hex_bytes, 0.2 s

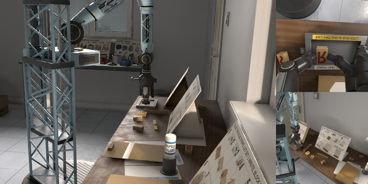R 66 532 2004, 2 100 6, 16 -6 99, 24, tips 0 -25 175, 30 103 173, 0 22 177, -30 103 173. Base. Camera 581, 1 23 97, 100 -2 0

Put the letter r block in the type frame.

7F97FC852800800800F01800800800800800800800800800800800800800800800
